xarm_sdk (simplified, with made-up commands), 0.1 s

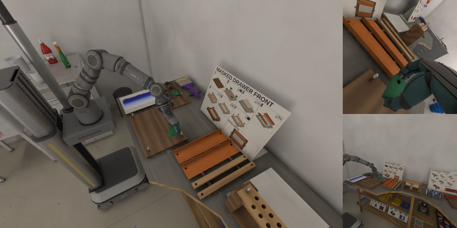R 439 -386 97, -1 -1 -100, 8 -100 1, 48, tips 13 8 105, 18 68 105, 3 69 105. Base. Camera 232 -836 703, 29 65 -71, 89 -45 -5
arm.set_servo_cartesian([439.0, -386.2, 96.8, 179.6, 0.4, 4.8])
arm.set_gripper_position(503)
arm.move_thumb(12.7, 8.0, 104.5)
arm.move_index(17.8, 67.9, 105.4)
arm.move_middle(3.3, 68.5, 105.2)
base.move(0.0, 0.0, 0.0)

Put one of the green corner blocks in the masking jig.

arm.set_servo_cartesian([443.4, -386.2, 95.7, 179.7, 0.3, 4.8])
arm.set_gripper_position(345)
arm.move_thumb(13.7, 27.8, 102.0)
arm.move_index(16.9, 54.3, 103.4)
arm.move_middle(3.5, 61.1, 103.6)
